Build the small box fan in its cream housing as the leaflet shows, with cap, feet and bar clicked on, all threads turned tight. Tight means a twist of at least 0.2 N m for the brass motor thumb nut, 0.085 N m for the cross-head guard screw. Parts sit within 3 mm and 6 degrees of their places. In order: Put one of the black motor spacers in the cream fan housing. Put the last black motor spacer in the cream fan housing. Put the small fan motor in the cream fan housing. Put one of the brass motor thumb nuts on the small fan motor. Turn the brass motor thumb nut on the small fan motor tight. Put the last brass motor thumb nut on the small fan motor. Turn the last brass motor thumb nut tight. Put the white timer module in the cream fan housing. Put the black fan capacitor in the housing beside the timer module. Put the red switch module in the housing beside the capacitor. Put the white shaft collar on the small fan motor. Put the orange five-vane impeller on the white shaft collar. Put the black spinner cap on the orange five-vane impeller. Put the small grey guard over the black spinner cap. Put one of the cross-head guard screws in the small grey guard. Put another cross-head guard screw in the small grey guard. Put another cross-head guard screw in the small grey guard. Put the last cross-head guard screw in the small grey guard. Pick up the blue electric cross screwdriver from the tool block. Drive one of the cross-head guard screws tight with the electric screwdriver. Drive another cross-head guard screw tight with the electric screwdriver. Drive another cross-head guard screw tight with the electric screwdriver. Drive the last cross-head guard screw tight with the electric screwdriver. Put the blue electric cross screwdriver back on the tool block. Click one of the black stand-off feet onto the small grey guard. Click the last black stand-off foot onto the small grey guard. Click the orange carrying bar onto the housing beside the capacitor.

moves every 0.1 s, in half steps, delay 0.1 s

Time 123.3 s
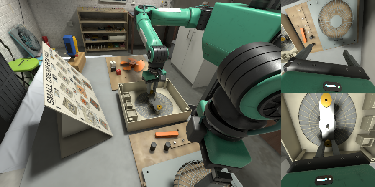C541 R522613383500600499402500480025e506540474 L535574282501600500486500401110e628533280

R501498502500618500500e500504500
R501498502500618500500
R501498502500618500500
R501498502498618501500
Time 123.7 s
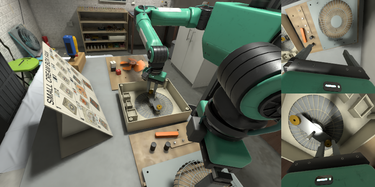C541 R522613383500600499420501560025e506541474 L535574282501600500486500401110e628533280

R501498504500618500500e500502500
R501498504500618500500
R501498504500618500500
R501498504500618500500
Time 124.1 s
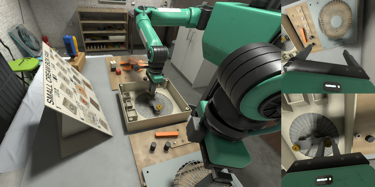C541 R522613383500600499492501600025e506542475 L535574282501600500486500401110e628533280

R501498504500620500500
R501498504500618500500e500502500
R501498504500604500510
R501498504500524500500
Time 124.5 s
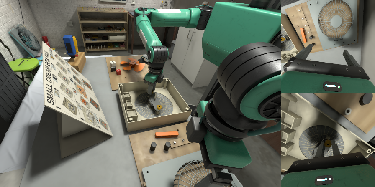C541 R522613383500600499569501572025e506543475 L535574282501600500486500401110e628533280

R501498502500438500500
R501498502500390500500
R501498502500382500500
R501498502500382500500
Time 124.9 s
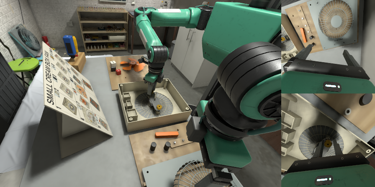C541 R522613383500600499534501594035e506543475 L535574282501600500486500401110e628533280

R501498502500382500500e500494496
R501498502500382500500
R501498502498382501500
R501498502498382501500
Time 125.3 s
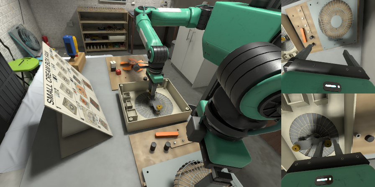C541 R522613383500600500452500588035e506541474 L535574282501600500486500401110e628533280

R501498502500382500500
R501498502500382500500
R503498501500382500500e500494496
R501498504500382500500
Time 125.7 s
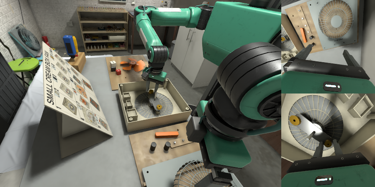C541 R522613383500600499403500523035e506541474 L535574282501600500486500401110e628533280

R501498504500382500500
R501500502500382500500
R501498502500382500500
R501498502500382500500
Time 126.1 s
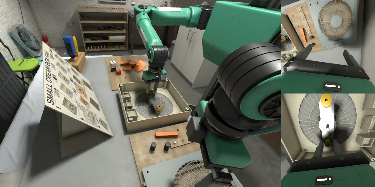C541 R522613383500600499419500442035e506540474 L535574282501600500486500401110e628532280

R501498502500382500500
R501498502500382500500e499492498
R501498502500382500500
R501498502500382500500
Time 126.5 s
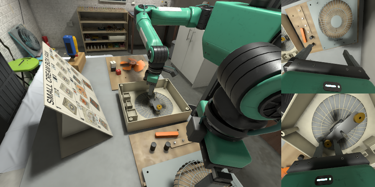C541 R522613383500600499489499401035e506539474 L535574282500600500486500401110e628534280

R501498502500382500500
R501498504500382500500
R501498502500382500500
R501498502500382500500e500496496
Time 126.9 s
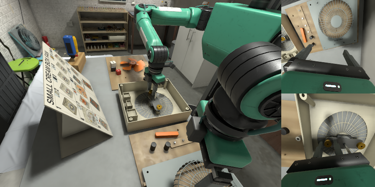C541 R522612383500600499567499426035e506539474 L535574282500600500486500401110e628533280

R501500502500390500500
R501498502500428500500
hold
hold
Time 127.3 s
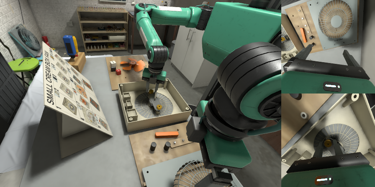C541 R522613383500600499598500480035e506538473 L535574282501600500486500401110e628533280

hold
R501498504500548500485
R501498504500594500500
R501498504500616500500
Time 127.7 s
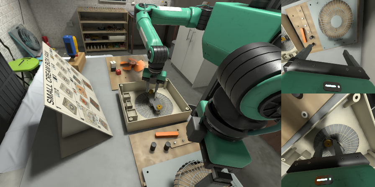C541 R522612383500600499592500460024e506539474 L535574282501600500486500401110e628533280

R501498502498618501500e499498498
R501498502498618501500
R501498502500618500496
R501498502500618500500
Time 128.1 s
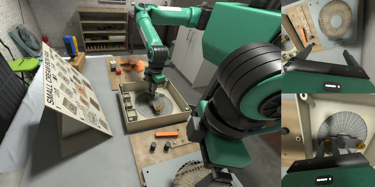C541 R522613383500600499532499405023e506539474 L535574282501600500486500401110e628533280

R501498502500618500500
R501498504500618500500
R501498504498620501500e500502500
R501498504498620501500
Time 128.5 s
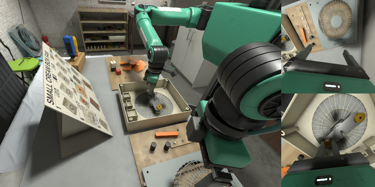C541 R522613383500600499450500413023e506540474 L535574282501600500486500401110e628533280

R501498502500614500500
R501498502500586500500
R501498502500558500500
R501498502500542500500
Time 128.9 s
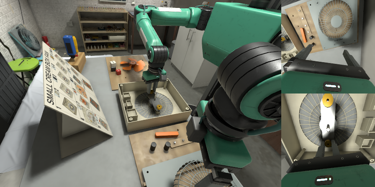C541 R522613383500600499406500466023e506540474 L535574282501600500486500401110e628533280

R501498502500540500500
R501498504500538500500
R501498504498544501500e500498500
R501498504500570500500
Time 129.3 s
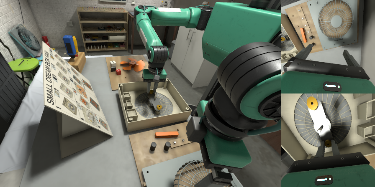C541 R522613383500600499400500495023e506540474 L535574282501600500486500401110e628533280

R501498504500598500500
R501498504500614500500
R501498502500618500500
R501498502500618500500e500500496
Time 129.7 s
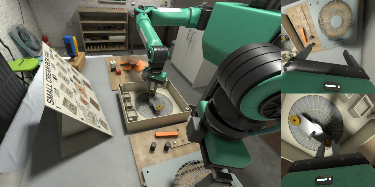C541 R522613383500600499420501561023e506542474 L535574282501600500486500401110e628533280

R501498502500618500500
R501498504500618500500
R501498504500618500500
R501498504500618500500
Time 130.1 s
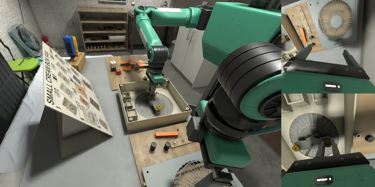C541 R522613383500600499492501600023e506542474 L535574282501600500486500401110e628533280

R501498504500618500500
R501498504500618500500e500504500
R501498504500608500512
R501498504500556500500
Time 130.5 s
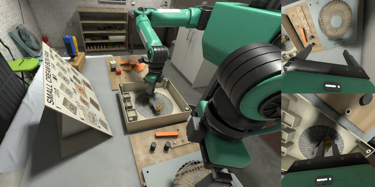C541 R522613383500600499569500572023e506543475 L535574282501600500486500401110e628533280

R501498502500476500500
hold
hold
hold
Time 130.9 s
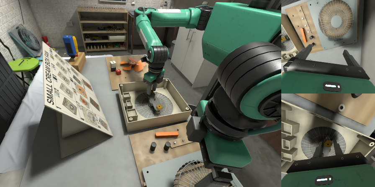C541 R522613383500600499568500574035e506543474 L535574282501600500486500401110e628533280

hold
R501498504498526501484
R501498504498540501500
R501498502500492500508
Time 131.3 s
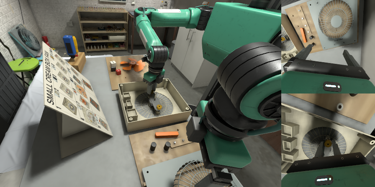C541 R522613383500600499578501563023e506543475 L535574282501600500486500401110e628533280

R501498502500500500500
hold
hold
hold
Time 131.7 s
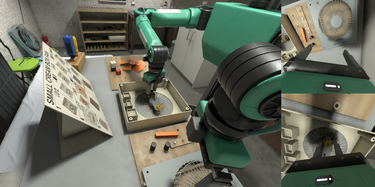C541 R522613383500600499578501563035e506544475 L535574282501600500486500401110e628533280

hold
R501498504500502500484
R501498504500510500500
R503498501500510500503
R503498501500466500500
